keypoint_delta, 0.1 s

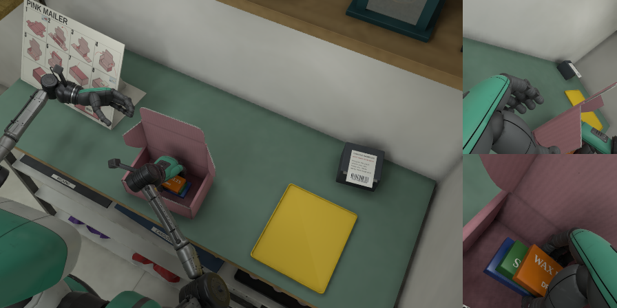R -186 1165 654, 0 100 1, 40 -1 91, 49, tips 15 14 124, 21 78 125, 4 78 125, -12 78 122, -28 74 109. L -320 1035 796, 63 20 -75, -74 -12 -66, 62, tips 15 -8 125, 21 -86 126, 4 -85 125, -12 -86 121, -27 -88 109. Base. Camera 1208, 1 84 54, 100 -1 0

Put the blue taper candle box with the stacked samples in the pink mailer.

R500516500506501514494501487t500514498i500492499m500495500r500497500l500501500 L500500500497499497504500503t500500500i500501500m500499500r500500500l500500500 B500500500
